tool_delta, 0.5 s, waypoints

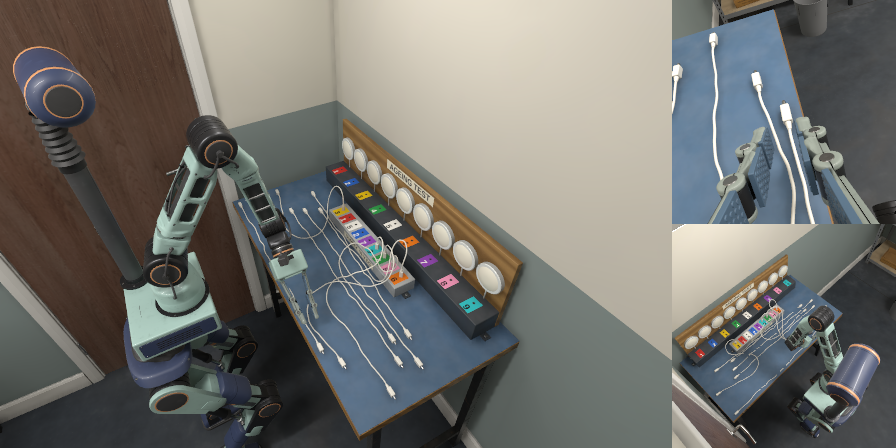R -118 949 683, 36 64 -68, -89 0 -46, 24. Base. Camera 1024, -3 66 75, 100 4 0

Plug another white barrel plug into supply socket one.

R502502534500500500494 B500500500
